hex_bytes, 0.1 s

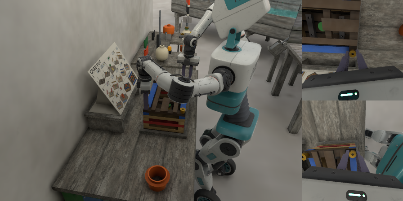R 224 717 1240, 0 100 -1, 92 0 -39, 29. L -32 718 963, 0 100 0, 1 0 -100, 27. Base. Camera 900, 0 58 81, 100 1 0

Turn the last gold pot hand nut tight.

800800800800800800B24800800800800800800E40800800800
